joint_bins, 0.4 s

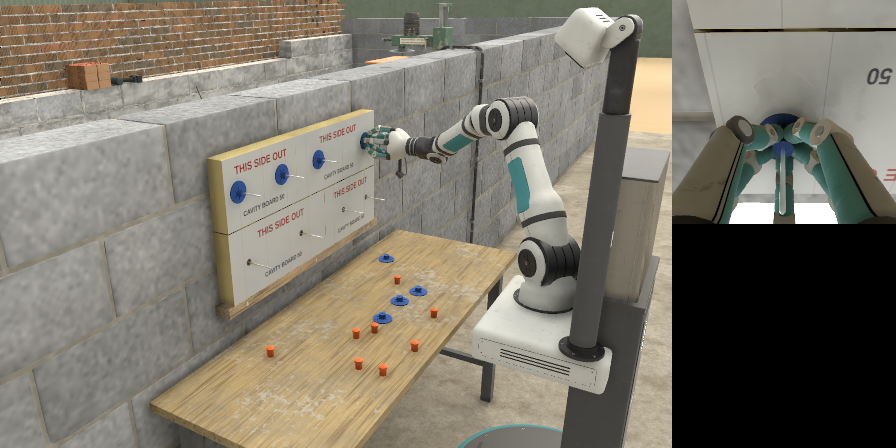R joints 40 26 93 -60 -47 13, 743 -361 440, 100 0 0, 0 58 81, 12, tips 0 -14 145, 12 -5 145, 8 11 145, -8 12 146, -14 -4 146. Torso joints 453. Base. Camera -206 1344 882, 50 -79 -35, -85 -53 -2

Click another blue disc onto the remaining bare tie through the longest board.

130 125 133 128 126 127 0 129 111 139 150 120 146 142 148 146 114 148 146 105 121 145 128 129 128 128
